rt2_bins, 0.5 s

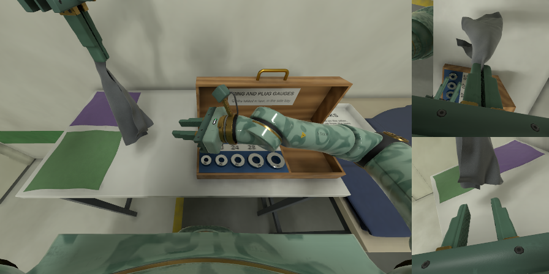R 382 67 192, 29 89 -35, 95 -32 -2, 30. L 439 211 356, 0 1 -100, 100 -3 0, 2. Base. Head 0 54. Camera 148 0 480, 58 0 -81, 0 -100 0

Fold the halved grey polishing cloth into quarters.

0 128 128 128 128 128 128 184 128 128 128 128 128 128 255 128 128 128 128 128
